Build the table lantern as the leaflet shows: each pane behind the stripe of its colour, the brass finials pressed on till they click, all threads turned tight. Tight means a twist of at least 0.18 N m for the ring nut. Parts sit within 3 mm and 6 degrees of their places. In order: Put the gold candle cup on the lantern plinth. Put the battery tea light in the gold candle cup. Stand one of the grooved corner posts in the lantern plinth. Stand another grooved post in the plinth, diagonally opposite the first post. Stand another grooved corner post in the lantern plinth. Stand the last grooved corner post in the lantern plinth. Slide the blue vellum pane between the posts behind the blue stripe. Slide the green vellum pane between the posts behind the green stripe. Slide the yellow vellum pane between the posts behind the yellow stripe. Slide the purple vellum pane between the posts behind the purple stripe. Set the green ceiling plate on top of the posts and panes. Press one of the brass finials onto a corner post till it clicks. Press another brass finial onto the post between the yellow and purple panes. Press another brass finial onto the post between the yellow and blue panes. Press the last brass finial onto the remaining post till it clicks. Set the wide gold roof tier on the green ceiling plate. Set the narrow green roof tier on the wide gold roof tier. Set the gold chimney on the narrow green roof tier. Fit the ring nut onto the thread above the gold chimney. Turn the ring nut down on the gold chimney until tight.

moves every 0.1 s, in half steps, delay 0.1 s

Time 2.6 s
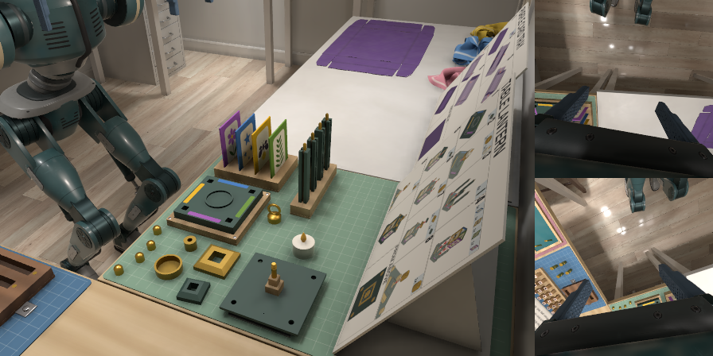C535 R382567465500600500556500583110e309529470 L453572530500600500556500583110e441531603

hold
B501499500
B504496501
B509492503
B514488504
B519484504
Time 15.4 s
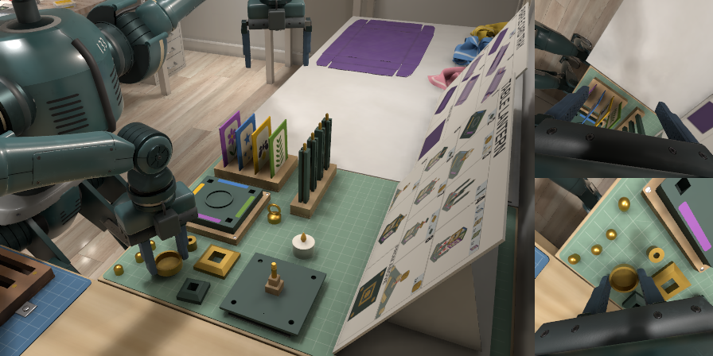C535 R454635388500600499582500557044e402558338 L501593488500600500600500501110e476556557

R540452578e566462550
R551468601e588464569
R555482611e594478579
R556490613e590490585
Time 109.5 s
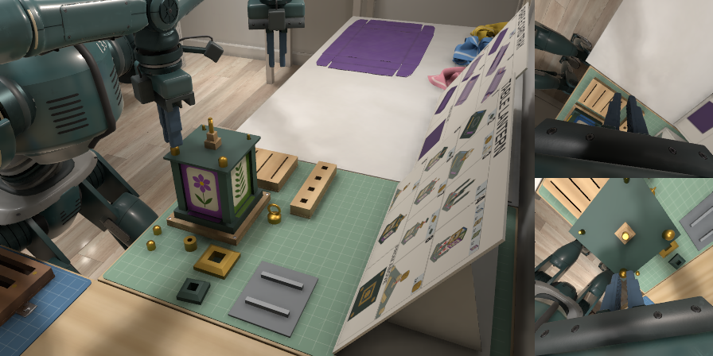C535 R456598419500600500557500418006e412536359 L501593488501600500600499501011e476555557

hold
hold
R500504500e497496503
R500512500
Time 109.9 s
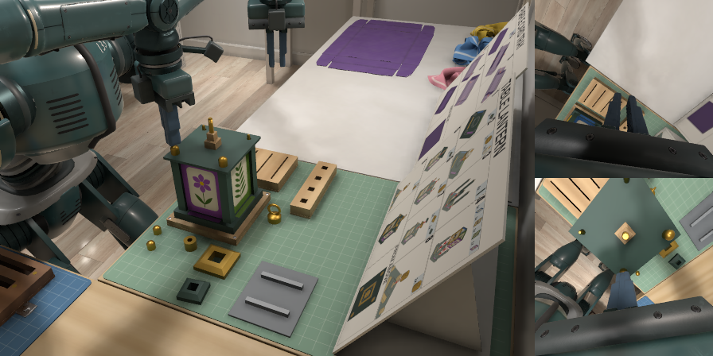C535 R456598419500600500557500418000e412536359 L501593488501600500600499501011e476555557

R500518500
R500522500
R500528500
R499536498
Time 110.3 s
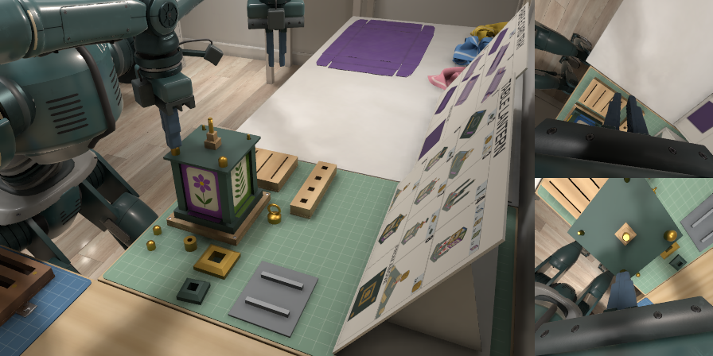C535 R457600419501600500557499418000e412536359 L501593488501600500600499501011e476555557

R499538498
R499538498
hold
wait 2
R499510498
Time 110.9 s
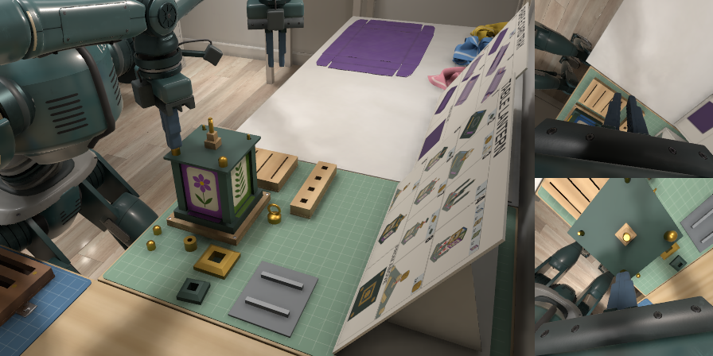C535 R457600419502600500557499418000e412536359 L501593489501600500600499501011e476555557

R497482495
R495448488500508500500
R485434480500518500500
R472494464500530500500e456490477
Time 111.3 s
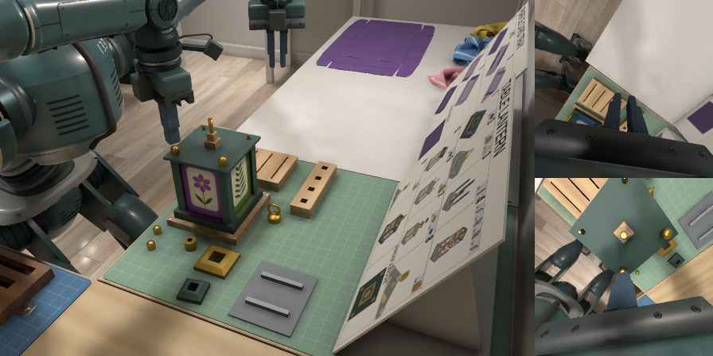C535 R456597419500600500556500417000e410535358 L501593488500600500600500501011e476555557

R465566450500540500529
R460600445500544500500
R461604449500544500500
R467608459500536500500e484532467
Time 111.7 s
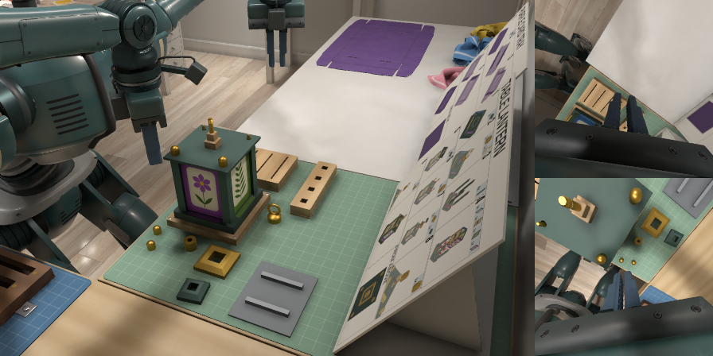C535 R449604408500600500530500404009e402537351 L501593488501600500600499501011e475555557

R473610466500528500500e498532477
R484592482500516500500e514528487
R495564495e523520500
R500534500e516510502
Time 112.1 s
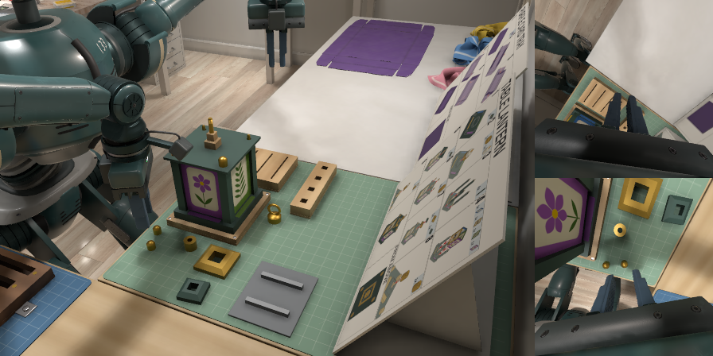C535 R443626401500600500508500400029e401544345 L501593488501600500600499501011e475555557

R500512500
hold
hold
R502520499
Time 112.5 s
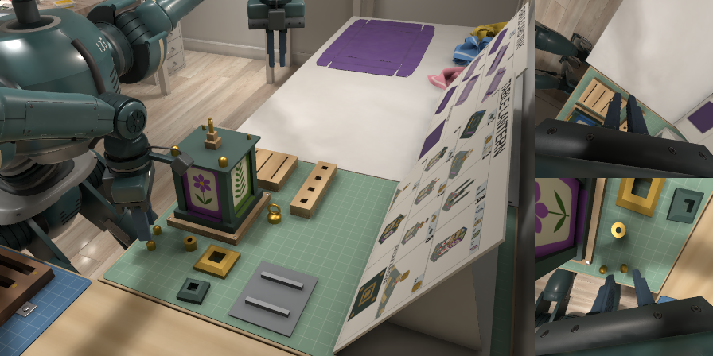C535 R443631401500600500508500400029e403545345 L501593488501600500600499501011e475555557

R502540499
R500544500
R500534500
R500520500
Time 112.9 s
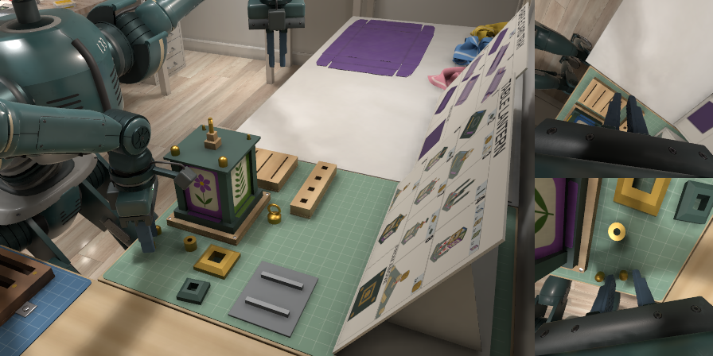C535 R444638401500600500509500400029e406548345 L501593488501600500600499501011e476555557

hold
hold
R500500500500500500478
hold
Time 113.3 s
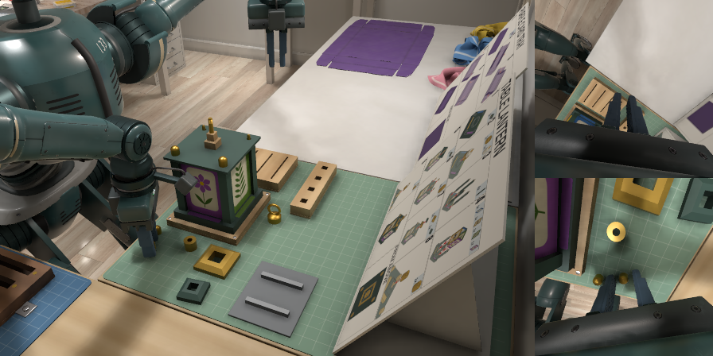C535 R444640401500600500509500400028e407549345 L501593488501600500600499501011e476555557

hold
hold
hold
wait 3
R500476500
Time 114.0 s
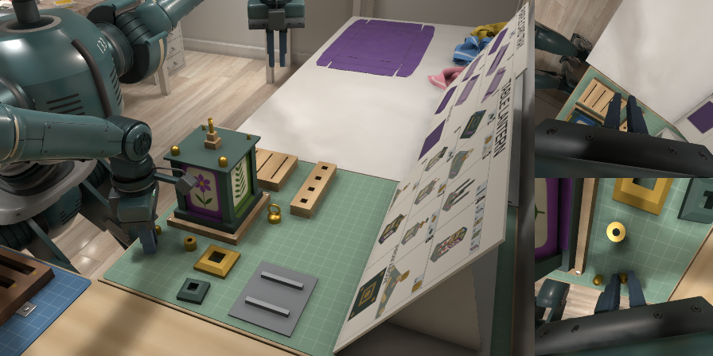C535 R444640401500600500508500400013e407549345 L501593488501600500600499501011e476555557

R500448500
R500420500
R502398500e457460506
R505388505500502502500e460456513
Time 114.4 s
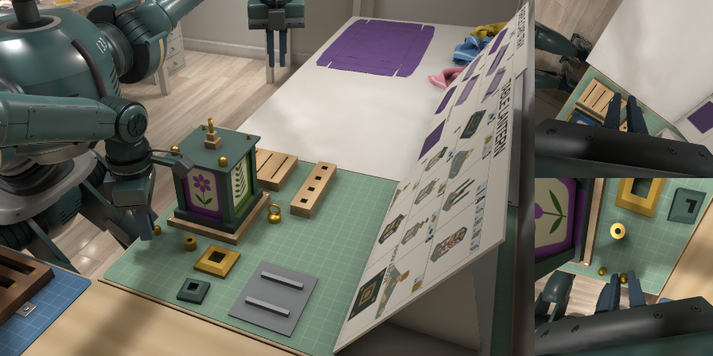C535 R444629401501600500508500400013e402546345 L501593488501600500600499501011e476555557

R507386512500508502500e472458520
R520396534500518500500
R533410556500528500500
R547430576500538502500
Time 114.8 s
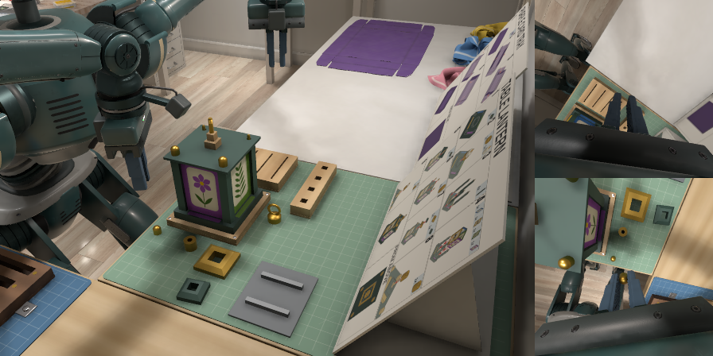C535 R446605404500600500502500400013e396536349 L501593488501600500600499501011e476555557

R554450588500546500500
R558464597500550500500e556456599
R558476597500550500500
R557492593500548498500
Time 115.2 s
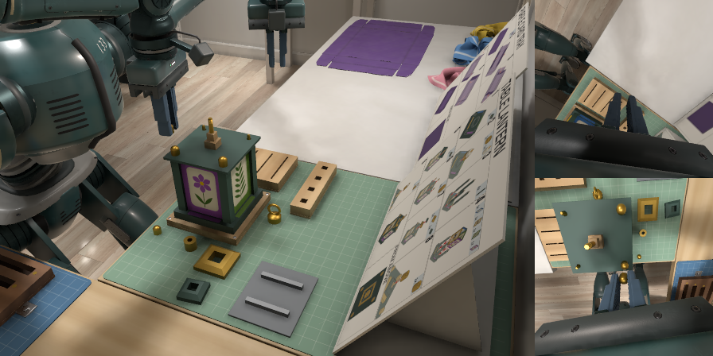C535 R457592423499600500469499405013e408525368 L501593488501600501600499501011e476555557

R550508581500542498500
R530524547500526498500
R511532515
R500522498
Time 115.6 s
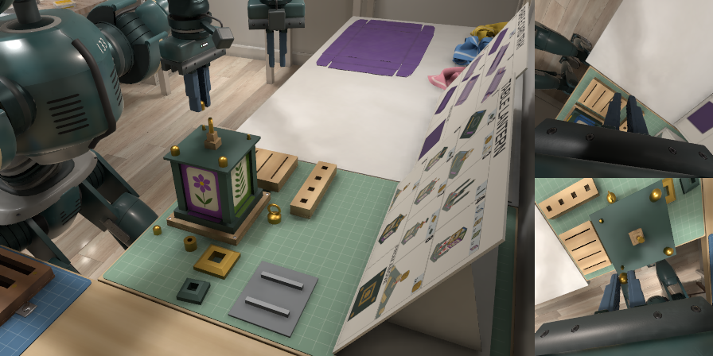C535 R466593440500600499443499418013e417523385 L501593489501600500600499501011e476555557

R499508498
hold
hold
R498512500
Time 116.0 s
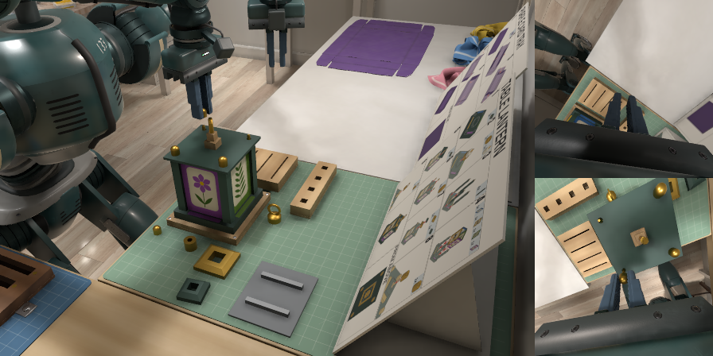C535 R466596440500600500442500418013e418524385 L501593488501600500600499501011e476555557

R498524501
R500526502
R500522502
R500522502
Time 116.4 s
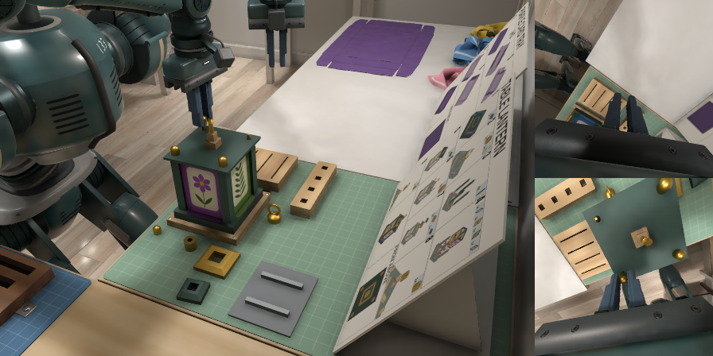C535 R466601440500600500442500418013e419525385 L501593488501600500600499501011e475555557

R500522500
R500520498
R499526498
hold
